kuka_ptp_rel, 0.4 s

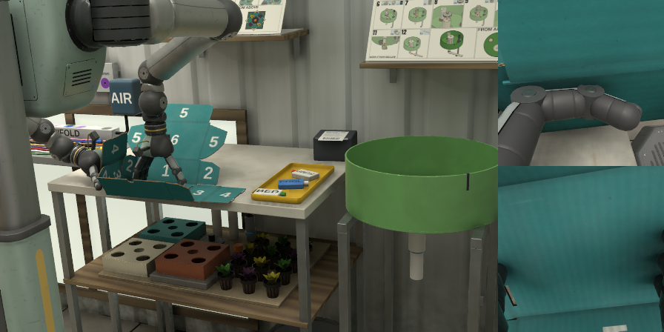R joints 88 10 -119 96 -61 -6 85, 448 -20 837, 0 0 -100, -1 100 0, 126, tips 0 -76 145, 23 74 146, 0 74 147, -23 74 146. L joints 49 53 -95 84 -13 48 118, 455 114 852, -2 -96 -27, -99 5 -11, 126, tips 0 98 131, 23 22 100, 0 -82 143, -23 -68 150. Torso joints 800. Base. Camera -975 -1035 1371, 85 44 -28, 44 -89 -6

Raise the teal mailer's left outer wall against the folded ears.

R: PTP_REL {A1 -0.03, A2 0.03, A3 -0.03, A4 0.01, A5 0.05, A6 -0.04, A7 -0.03}
R: GRIP(117.2)
L: PTP_REL {A1 -10.90, A2 2.39, A3 5.18, A4 5.48, A5 11.04, A6 -4.27, A7 1.92}
L: SET_thumb({thumb_x 0.0, thumb_y -0.7, thumb_z 1.6})
L: SET_index({index_x 0.0, index_y -0.2, index_z -1.2})
L: SET_middle({middle_x 0.0, middle_y 3.7, middle_z 2.3})
